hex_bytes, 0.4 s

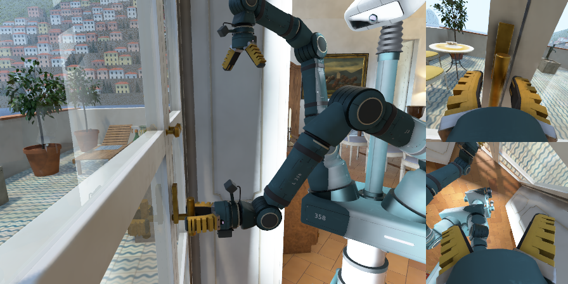R 98 -68 815, 0 100 0, -75 0 66, 87. L -65 312 577, -100 0 -7, -7 0 100, 47. Camera 1391, 0 20 98, 100 2 0

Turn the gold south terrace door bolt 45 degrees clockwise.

80080080080080080000A7FC802801800800800ED2
